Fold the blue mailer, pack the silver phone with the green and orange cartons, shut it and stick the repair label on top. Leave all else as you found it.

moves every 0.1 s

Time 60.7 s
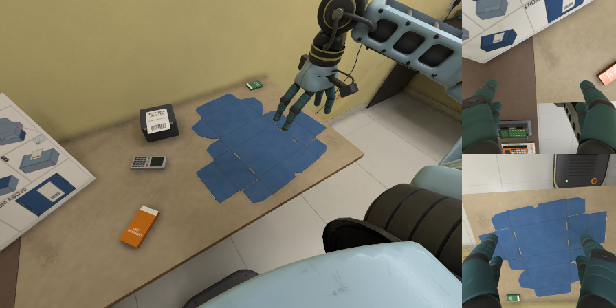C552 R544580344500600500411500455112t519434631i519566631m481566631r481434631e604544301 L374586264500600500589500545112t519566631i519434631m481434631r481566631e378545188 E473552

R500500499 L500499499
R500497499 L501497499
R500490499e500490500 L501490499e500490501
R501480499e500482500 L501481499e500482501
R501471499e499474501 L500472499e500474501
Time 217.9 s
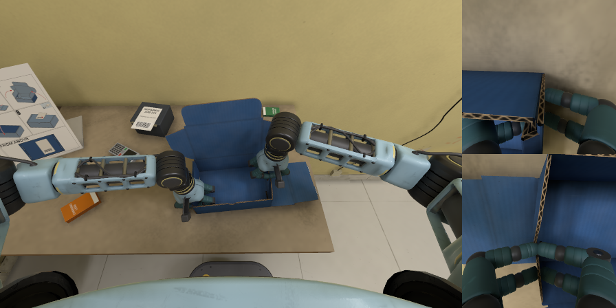C556 R526635322499600507400499491000t519493607i519505606m481507608r481493607e596579285 L473651304515599501401515493004t519512607i519491605m481491604r481512609e394575281 E500556

R466459499500500511500i500494497m500491495
R448472499501500518500t500504497i500494496m500491493r500509494
R436486499501501524500t500505497i500493495m500490492 Li500505496m500505496
R430493499501500527500i500492495m500487490r500512493
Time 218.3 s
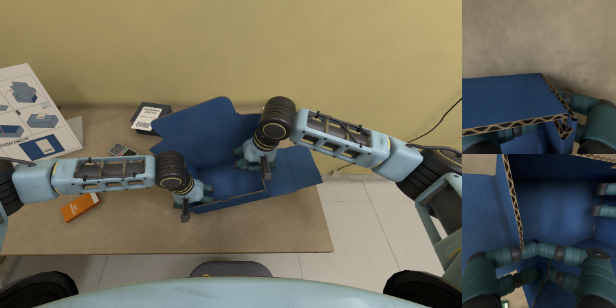C556 R511625323480598509402481492000t519494607i519505606m481510612r481490607e592578288 L472651303515599501401515492004t519513608i519492603m481494602r481514610e394575281 E500556

R428497498500500528500i500492494m500485486r500514492e479519502 L502499500500500500500t500496497i500504498m500503499r500493496
R427501496500499529500t500506496i500491494m500484486e477521500 Lt500495496i500502500m500500502r500489491
R431503498501499528500m500488488r500512495 Li500504499
R436502500501500528500t500507495i500491493m500489489 Lm500502500r500490492
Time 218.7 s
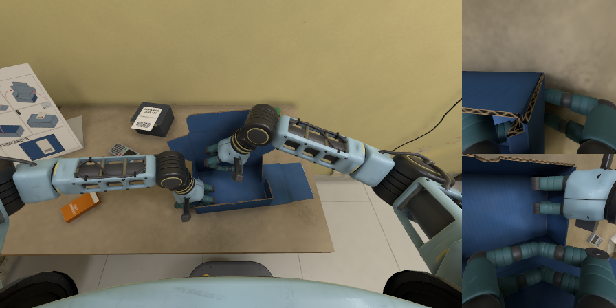C556 R487625323451587508413452493000t519494607i519504607m481506609r481496605e584585288 L473651304515599501401515492005t519511606i519490606m481491604r481513608e394575281 E500556

R439503500501501527500i500490492m500488488r500510494 Lt500497499i500506496m500505497r500492494
R443504500501501524500t500507495m500487488r500510494 Li500506495m500506496
R455506500501501517500t500508494i500489491m500486487r500511493 Lr500492495
R470508500i500488490
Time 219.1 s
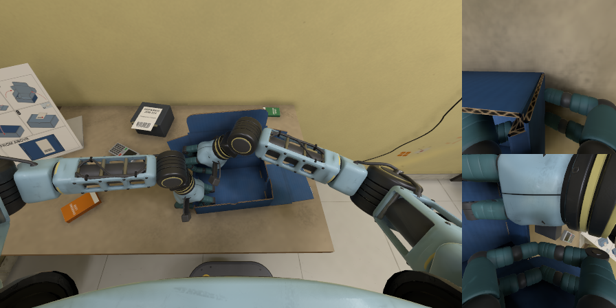C556 R468626323432573509427432493000t519494607i519504607m481506609r481497605e576592287 L473651304515599501401515492005t519511607i519490606m481492604r481513609e395575281 E500556

R484510499t500507495i500490492m500487488r500509494
R493511499t500503498i500495496m500492492r500505497 Lm500506496
R498511499500500501500t500500499i500499499m500497496r500500501 Lm500506495
R501511499t500498501i500503501m500500498r500497502
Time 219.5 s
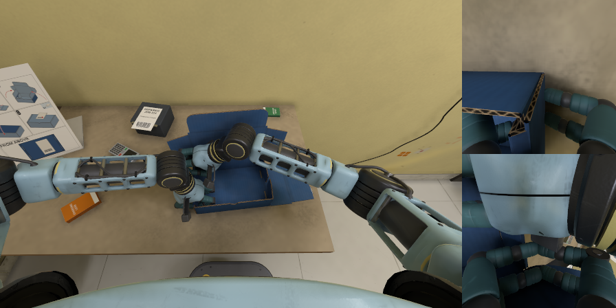C556 R465630323431571509428431493000t519493607i519505607m481507610r481496606e573594286 L473651304515599501401515492005t519511607i519491606m481492604r481513609e395575281 E500556

R501509499t500498501m500500498r500497502 Li500506494r500493496
R502508499
R502508499t500500499i500498498m500496496r500502498
R502509499t500504497i500490492m500489491r500509492
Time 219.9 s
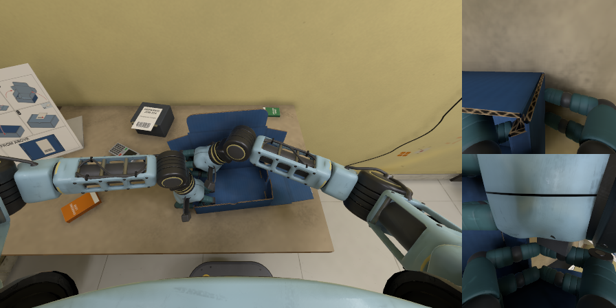C556 R466631323430571509428431493000t519495605i519507607m481507608r481494607e573595285 L473651304515599501401515492005t519511607i519491605m481492604r481513609e395575281 E500556

R502510499t500507494i500485485m500484484r500515485
R502510499t500505496i500486487r500514487 Lt500498499m500507494r500493497
R502510499t500502498i500488489m500488488r500511490
R502511499t500499501i500493494m500493493r500506495
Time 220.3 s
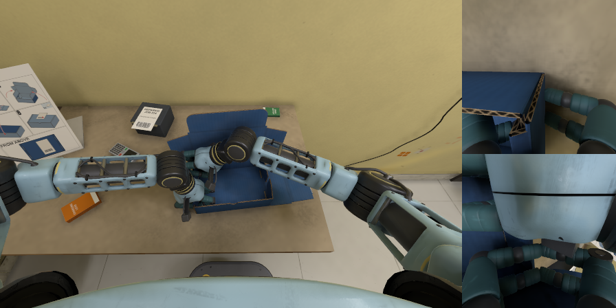C556 R466632324430571508428431493000t519497603i519506606m481505606r481496605e573595285 L473651304514599501401515492005t519512607i519491605m481492604r481513609e395575282 E500556

R502512499t500496503i500497498m500497497r500502498
R502512499t500498500i500492492m500493491r500506493
Rt500500498i500488487m500489486r500510488 Lt500498500i500507493m500507493r500494497
R501511499t500499498m500490487
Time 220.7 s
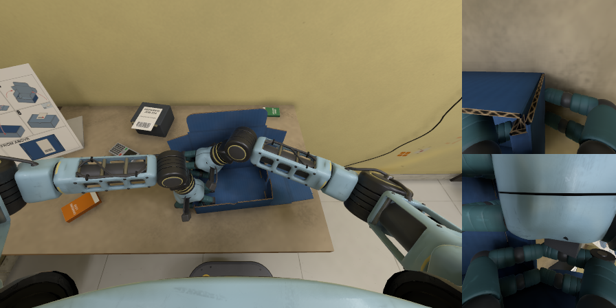C556 R466633324431571508428431494000t518498602i519508605m481505605r481496603e573595285 L472651304514599501401514492005t519512607i519491605m481492604r481513609e395575282 E500556

Rt500498498i500489488m500491489r500508490
Ri500490489m500492490r500507492
Rt500497498m500492491r500506493 Lm500507492r500494498
hold
L500500499
L500501499
Rm500493493 L500503499
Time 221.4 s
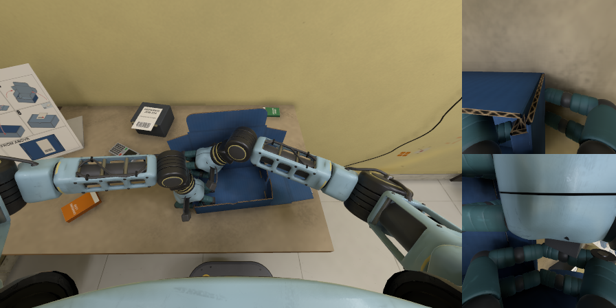C556 R467633324431572508428431494000t518498602i519508604m481505603r481495601e573595286 L472651304514599501401514492005t519512607i519491605m481492603r481513609e395575282 E500556

R500511499 L500504499
hold
hold
hold
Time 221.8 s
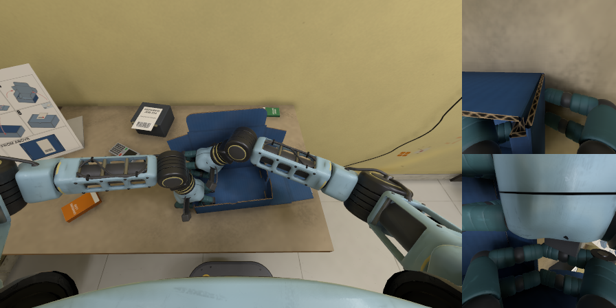C556 R467633324431571508428431494000t518498602i519508604m481506603r481495601e573595286 L472652304514599501401514492004t519512607i519491605m481492603r481513609e395576282 E500556

Lt500499501i500507492r500495499
hold
hold
Lt500499500i500504496m500504496r500498499
Lt500500499i500500501m500500501r500499500
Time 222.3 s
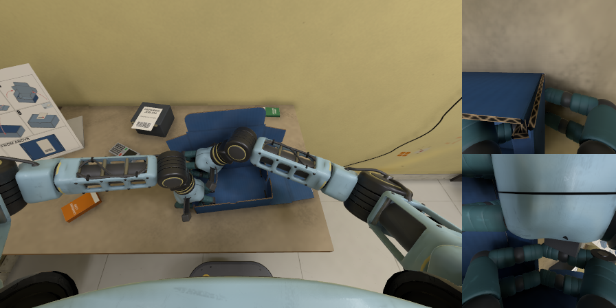C556 R466633324430571508428431494000t518498602i519508604m481506603r481495601e573595286 L472652304514599501401514492005t519512607i519491605m481492603r481513608e395576282 E500556

Lt500502499i500498500m500498500r500502500
Lt500504500i500496500m500496500r500504500
Lt500510501i500490501m500490502r500510501
Lt500511502i500488503m500487504r500510501
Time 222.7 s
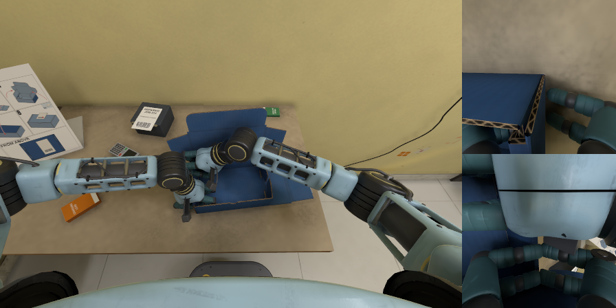C556 R467633324430571508428431494000t518498602i519508604m481506603r481495601e573595286 L472652304515599501401515492018t519519608i519484606m481486604r481518608e394576282 E500556

L500501500t500507502i500491503
Lt500502501m500494503r500506501
L499501500t500501501m500497502
R499511499 Li500499501m500499502r500504501
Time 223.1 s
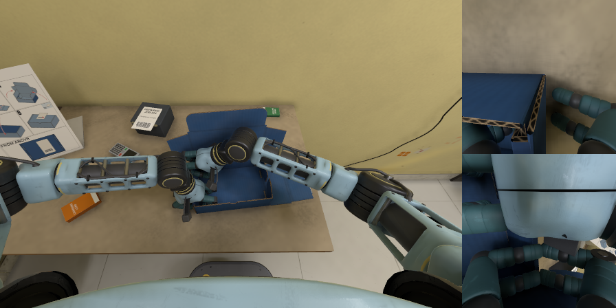C556 R467634324430571508428431494000t518498602i519508604m481506603r481495601e573595286 L473652304515599501401515492028t519523608i519478608m481477608r481523608e395576282 E500556

Rr500506495 L499500500t500501502
L499499500r500503502
R499503499 L499498500t500513509i500488508m500489508r500515509
R498490500501498500500 L498496500500499499500t500527520i500476522m500476522r500532522
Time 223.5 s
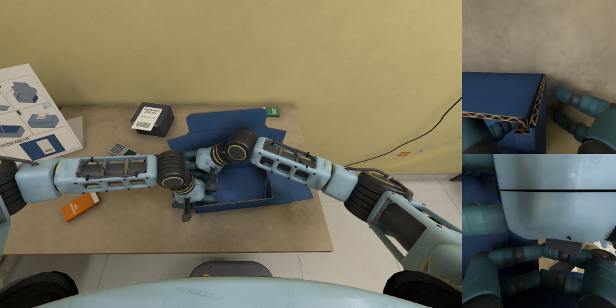C556 R467633324431572508428431494000t518497602i519507604m481506603r481495601e573595286 L473651304515599501401515492037t519526612i519473613m481473613r481528612e394576282 E500556

R510478500501497498500t500495500i500493492m500495495r500504497 L497496500500498499500t500529523m500478521r500533522
R531470500501497494500t500487504i500506501m500507503r500491504 L495500500500497498500t500522518r500526518
R554472501501498488500t500478506i500523508m500523508r500476509 L493507500t500518509
R487510501499501501500t500477505i500528510m500528508r500472509 L498502501500500500500t500517500i500503497m500503497r500518500
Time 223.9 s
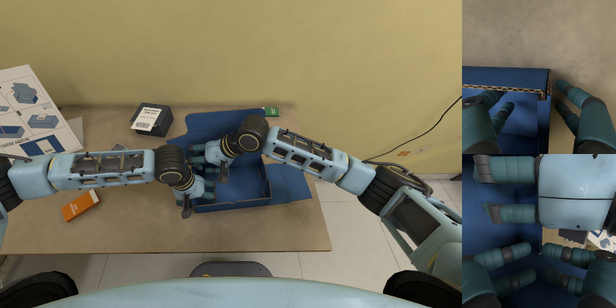C556 R477625324436576507423436491021t518479609i519516607m481517608r481483607e578591287 L473645305514599502402514490062t519532633i519454630m481454631r481533633e393574283 E500556

R467519501499501505500t500485503i500521507m500521506r500479506 Lt500519497r500520497
Rt500495501i500510502m500510502r500490502 Lt500517495i500504497r500520495
Rt500496500i500503500m500504500r500495500 Lt500509495r500515494
Rt500497500i500502500m500503500r500496500 L500503498t500503496r500511495
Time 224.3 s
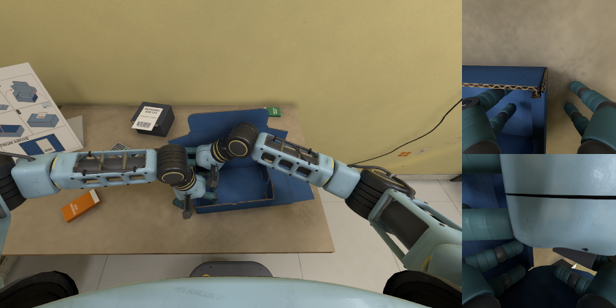C556 R468630323431572507427432493037t518474610i519527611m481527611r481474610e574594286 L474646304513599502401513491077t519551628i519458627m481458627r481549629e396574282 E500556

R511494498501500499500t500498500m500502500r500497500 L501502498500500498500t500500502i500495504m500495504r500514499
R530482498501500496500i500501500 L500500499t500497503r500510501
R551476498501500491500m500501500r500498501 L500499499t500496504r500504503
R568480497500499486500 L500499499t500495503r500492503
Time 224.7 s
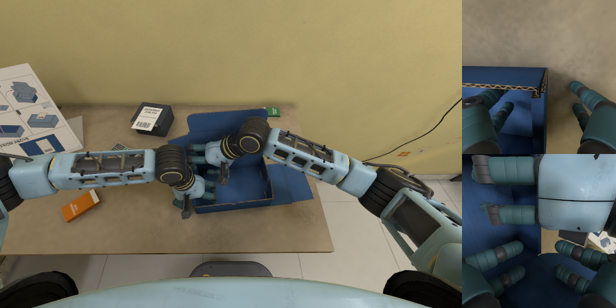C556 R478625323436576508424436492037t518474610i519527611m481527611r481474610e580592285 L473645304514599501401514491081t519550630i519453631m481453631r481559629e395574282 E500556

R577488496500498482500t500499501 L501499500500500500500t500495502r500488502
R581494496499497480500t500499500r500499500 L502500502500500502500t500495502
R582497496498497481500m500500499 L502500505500499503500t500495501
R583500497497497485500i500500499 L502500507500499504500
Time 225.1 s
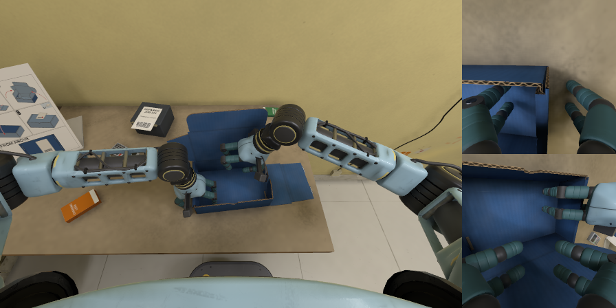C556 R504623322452588506412453490037t518474610i519527611m481526611r481473611e595584282 L473645305512599501401512491076t519545632i519453631m481453631r481548631e395574283 E500556

R583502498496497489500i500499500r500501500e544474474 L502500507500499505500
R583504498495498492500r500501500e543473469 L502500507500499506500t500501499
R583504498495498493500r500501500 L501500507500499506500t500502499
R583505498496498494500r500499500 L501501507500499506500
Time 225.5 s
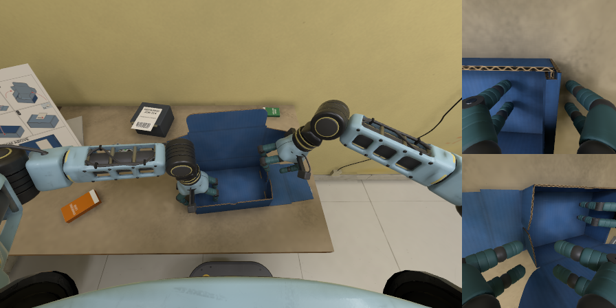C556 R531625321460592501409460490036t518474610i519526611m481526610r481474611e610576272 L474646308505600501401505489076t519546631i519453631m481453631r481548631e399574286 E500556

R581510498496498494500i500501500r500499500 L501501507500500505500
R575521499497498495500 L502502507500500503500t500501500
R562534500497499496500 L502502508
R543549500 L502503509
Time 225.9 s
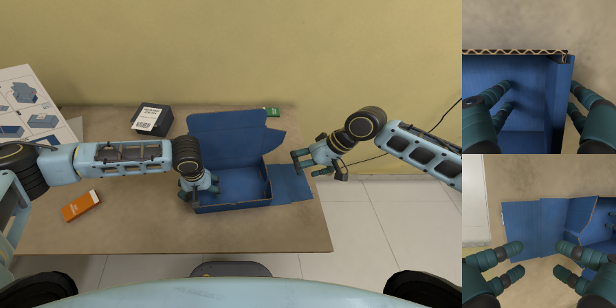C556 R555632321464593497407464489037t518474610i519527611m481526610r481473611e618570261 L474646310502600500401502489077t519547631i519453631m481453631r481548631e402574288 E500556

R525553500 L501503508
R512546500 L501505505
R506532500 L500507501
L500509499
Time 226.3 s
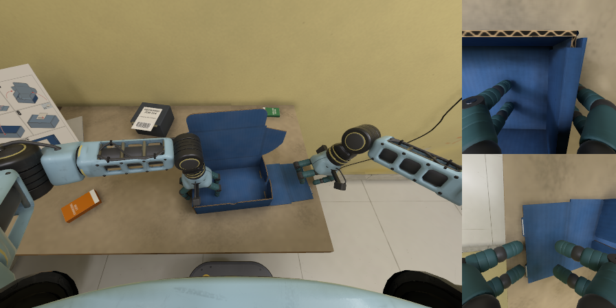C556 R560647322465593496407464490037t518474610i519527611m481526610r481473611e617573261 L475647312502600501401502490077t519547631i519453631m481453631r481548631e403575289 E500556

L499510499
R500502500
Lm500499500
L499510499
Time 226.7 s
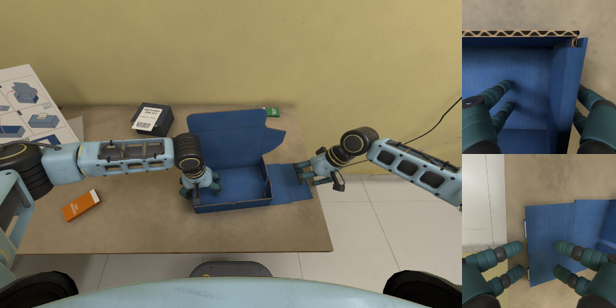C556 R560648322465594497407465490037t518474610i519527611m481526610r481473611e617574261 L475647313503600500401503490077t519547631i519454631m481454631r481548631e403575289 E500556

Li500498500m500498500
Li500498501
hold
Lm500498501
R499499501
hold
Li500497501m500497501
Lt500499500
hold
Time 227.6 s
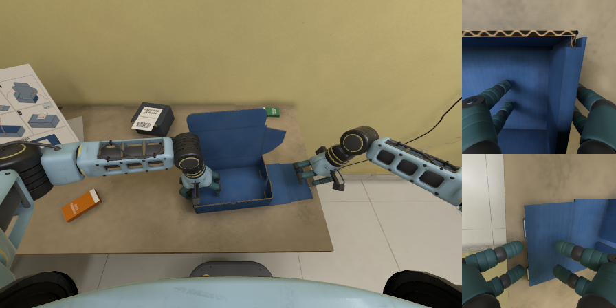C556 R560648322465594497407465490037t518474610i519527611m481526610r481473611e617574261 L475647313503600500401503490077t519547631i519454631m481454631r481548631e403575289 E500556

Lm500497500
hold
Lr500499501
R499503502 Li500497500
R497506503499499499500 Lt500500501
R496508503
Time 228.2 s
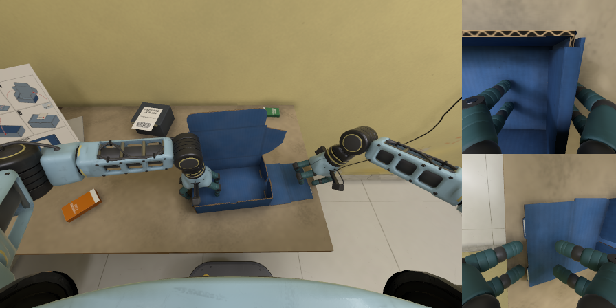C556 R560648323465594497407465490037t518474610i519527611m481526610r481473611e616575262 L475647313503600501401503490077t519547631i519453631m481453631r481548631e403575289 E500556

R495508502
R494505500 Lr500498500
R492503499
R491502499t500499501
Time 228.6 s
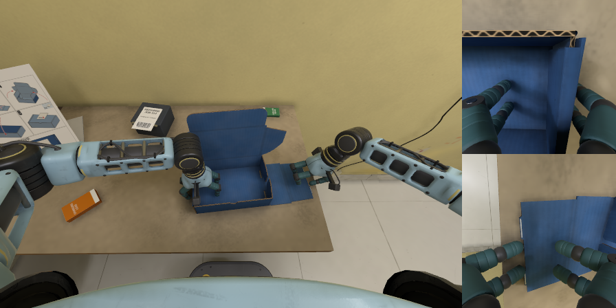C556 R558650323466594496407466489036t518474610i519527611m481526610r481474610e615576263 L475647313503600500401503490077t519547631i519453631m481453631r481547631e403575290 E500556

R491501499500500500500
R493499499
R494497499
R494494499
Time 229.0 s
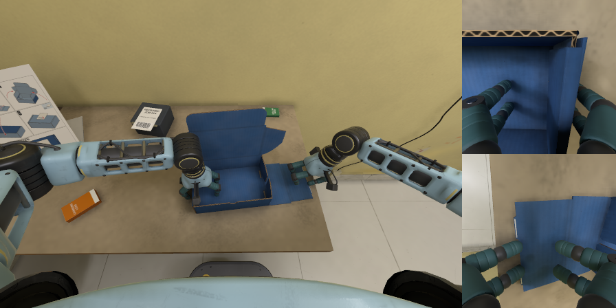C556 R557650323467594496406466489037t518473611i519527611m481526610r481473611e614576264 L475647313503600500401503489077t519547631i519454631m481454631r481547631e402575289 E500556

R494491499 Li500496500m500496499
R494487499
R493485499t500502499i500498499m500498499r500503499
R490484499t500504498i500495498m500495498r500506498 Lt500499500i500495500m500499500
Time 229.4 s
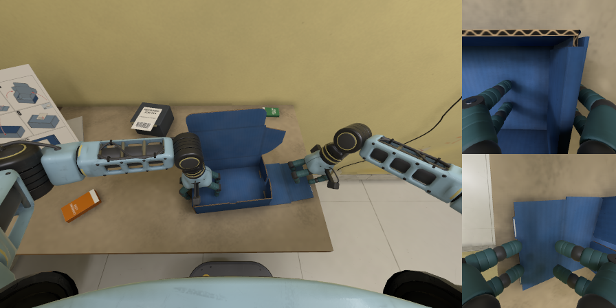C556 R556646323466594496406466489038t519472612i519526611m481526610r481472612e615575263 L474647313502600500401502490077t519548631i519454631m481451630r481547631e402575289 E500556

R488482498 Lm500502500
R485481498500500504500
R483480498499500508500 Li500494501m500502501
R480481497498500515500 Li500493501
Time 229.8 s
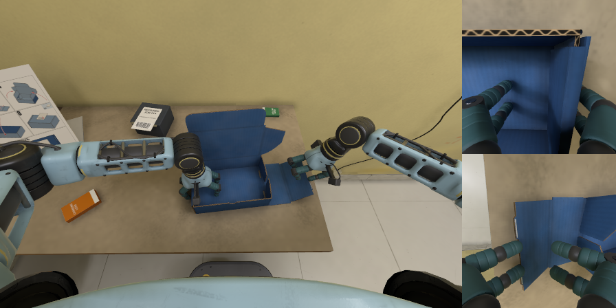C556 R553640323464593496407464489033t519473611i519522609m481521608r481473611e615574263 L474647313502600500401502490076t519548631i519455630m481452631r481547631e402575289 E500556

R478482497497500520500t500502500i500501500m500501500r500503499 Lt500498501
R475484497497500524500t500501500i500502501m500502501
R473486496497499527500m500503502r500501500e501503495 Li500492500
R471491496497499527500i500502501e499506497 Lt500498500m500502500
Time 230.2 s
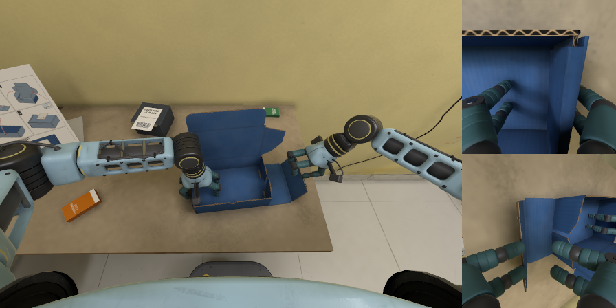C556 R547633322444582494418443491031t518477609i519523610m481523609r481476609e617574262 L475647313503600500401503490076t519547631i519454631m481452631r481546631e403575290 E500556

R471495496497500525500m500502501r500499501 Li500492500r500500501
R472500497497501523500t500497502i500502501r500498502 Lt500499500
R473504497497501521500m500501500 Lm500503500r500501500
R477507497498500518500m500501500r500497502 Li500492500
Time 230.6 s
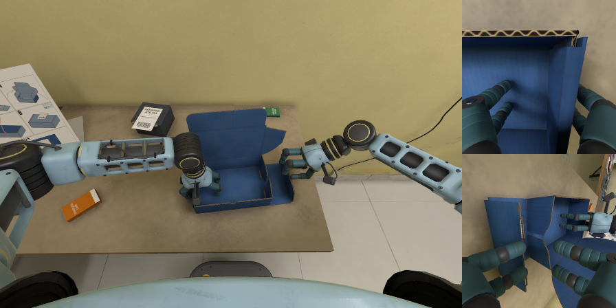C556 R537631321424565491436424493031t518478609i519525610m481524610r481478609e616577261 L475647313502600500401502490076t519546631i519454631m481452631r481546631e403575290 E500556

R483507498498500514500 Lr500502500
R498501500500500505500
R513496501500500495500
R527495503501500489500 Li500491500
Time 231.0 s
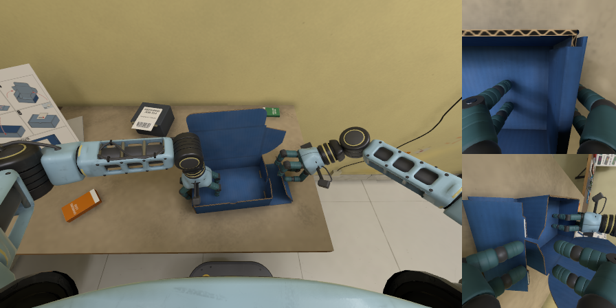C556 R535631320419558491443418493035t518475610i519525611m481525610r481475610e615579261 L475647313503600500401503490077t519547631i519454631m481453631r481546631e403575289 E500556

R533498504501500487500 Lr500502500
R535505504502500487500
R534510504502500488500t500499500i500501500m500501501r500498501 Lr500503500
R529515504501500489500
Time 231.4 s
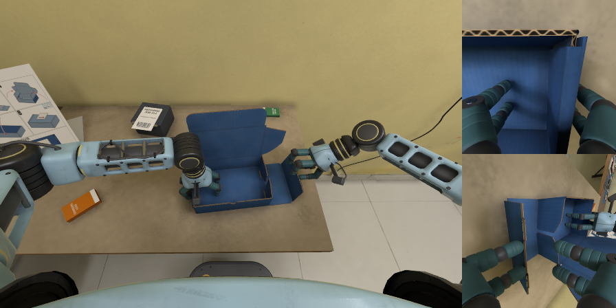C556 R547632322428569492432428492035t518474610i519525611m481525610r481475610e617575259 L475647313503600500401503490077t519547631i519454631m481453631r481546631e403575289 E500556

R524517503500500492500r500499500 Lt499500500
R518511502500500494500 Li500490500
R514503501500500497500t500498501i500502501m500502501r500499501 Lm500502501
R511498494500500501500t500498502 Lr500504501
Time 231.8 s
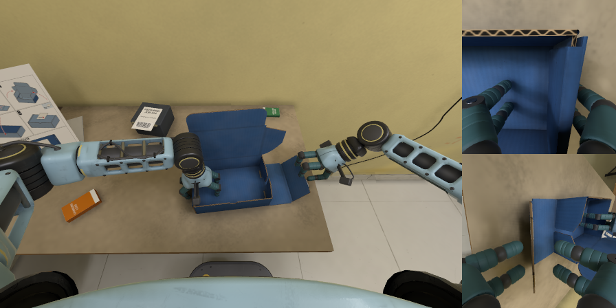C556 R554636322433574492426433492037t518474611i519526611m481526611r481474611e618574259 L475647313503600500401503490077t518547631i519454631m481453631r481546631e403575289 E500556

R509499486500500505500t500497503i500503503m500503503r500497503 Lt500500501
R508501478499500508500t500496504i500504504m500504504r500496504 Li500490500
R508502477499500509500t500495504i500506505m500506505r500494505
R505503482499500509500t500494505i500507505m500507505r500493505 Lt500496500i500503500m500504500r500496500
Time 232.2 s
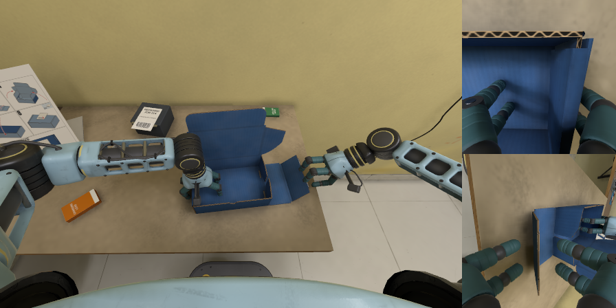C556 R557636317428569492431428492046t519469615i519531615m481531615r481469615e620571254 L475647313502600501401502490087t518549631i519445631m481455631r481548632e403575290 E500556

R502506490499500510500t500494504i500507505m500507505r500493505 Lt500489500i500516501m500513500r500485500
R499508497499500510500t500494506i500506506m500506506r500494506 Lt500482499i500529500m500525498r500473498
R498508500498500510500i500505506m500505506r500495506 Lt500479499i500533499m500529497r500470496
R494505500499500507500t500495508i500505508m500505508r500495508 Lt500490499i500524499m500518499r500482498
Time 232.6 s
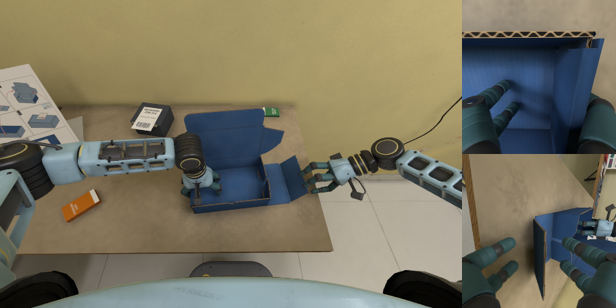C556 R557638314421560491440420493061t518462621i519538621m481538622r481462621e620573252 L475647313503600501401503489067t518536631i519453631m481466630r481537631e403575289 E500556

R489502499i500504507m500504507r500496507 Lt500497499i500514500m500507495r500491498
R486499498500500501500t500497508i500505508m500505508r500495508 Lt500506500i500501500m500488497r500504500
R484499498t500496505i500504505m500504505r500496505 Lt500508500i500496500m500484498r500508500
R476498497t500494503i500505503m500505503r500495503e499501504
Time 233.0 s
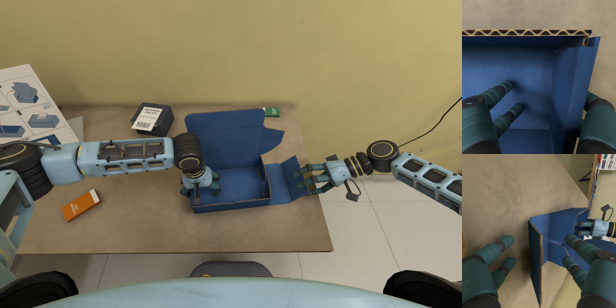C556 R554638314419558491443418494072t518457630i519544630m481544630r481456630e619574253 L475647313503600500401503489064t518537630i519456630m481467627r481536630e403575289 E500556

R467497496e497503506
R465495496t500495500i500505500m500505500r500495500e497503506
R469494496t500496500i500504500m500504500r500496500 Lt500507501i500497501m500493504r500508501
R478492497500500502500t500495500i500505500m500505500r500495500
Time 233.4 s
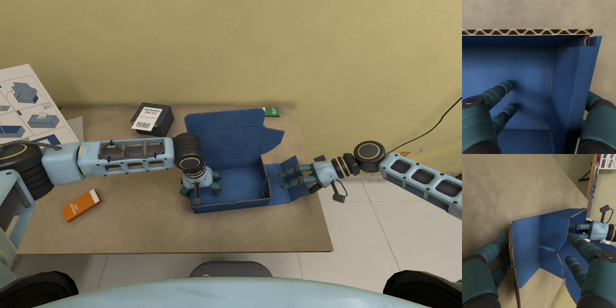C556 R544637312419558491442418494083t518450631i519549631m481549631r481450631e618575254 L475647313503600500401503489067t518540630i519457630m481458628r481538630e403575289 E500556

R484490498500500504500i500504500m500504500r500496500
R486484498499500508500t500496500i500505500m500505500r500496500
R484477498499500510500r500499501
R481474498498499512500t500502501
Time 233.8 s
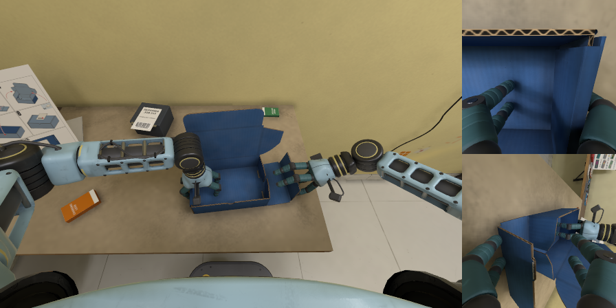C556 R539632312416553491447416494099t518440629i519554631m481554631r481440629e618575254 L474647313503600500401503489069t518544631i519459630m481454631r481542631e402575289 E500556

R478474498498499512500t500505502r500505502 Lt500498498m500506494r500500498
R475478497499499512500t500508503r500508503
R472482496499500512500i500496501m500496501r500510503
R471489496499500513500t500512503i500490502m500490502r500516504 Lt500499499i500492501r500499499
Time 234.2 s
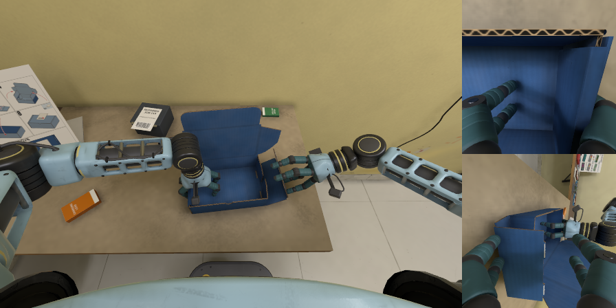C556 R535624312412546490454411495099t519440630i519555631m481555631r481440630e618574254 L474647313504600500401504489065t518543629i519462630m481460626r481543629e401575289 E500556

R472495497498500514500t500515503i500483502m500483502r500520504
R483498499t500508501i500489501m500490501r500512502
R494498499499500507500i500495500
Rt500502499i500498499m500498499r500505499
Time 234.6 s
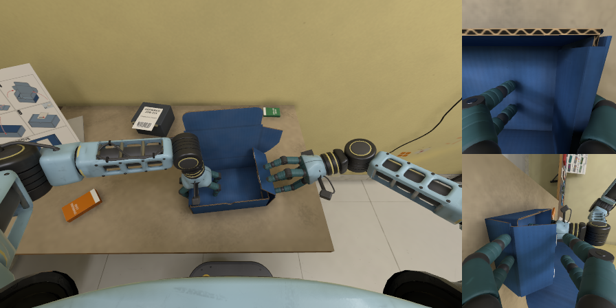C556 R529622311407536490464407496073t519452632i519541633m481542633r481453633e617579255 L475647313504600500401504489065t518542629i519460630m481460625r481542629e403575289 E500556

Rt500501499i500500499m500501499r500503499
Ri500501499r500502499
Rt500501499i500501499m500501499r500502499
R499501500m500501499
